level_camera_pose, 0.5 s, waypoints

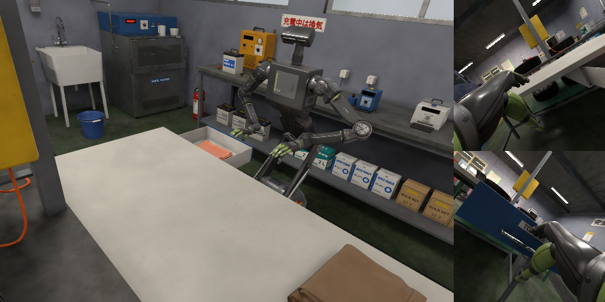R 132 855 1720, -53 65 -55, -45 -76 -46, 96, tips 15 -12 123, 21 106 124, 3 106 126, -13 107 122, -28 104 102. L 318 727 1301, -59 70 -42, 49 71 50, 96, tips 15 12 123, 21 -104 125, 4 -106 125, -12 -107 122, -28 -104 102. Base. Camera 1549, 4 47 88, 100 -8 0
R533714680447565445455424454096t500500500i500500500m500500500r500500500l500500500 L579682575441570458549571550096t500500500i500500500m500500500r500500500l500500500 B500500500

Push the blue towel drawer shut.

R532714680447565445455424454096 Li500498499
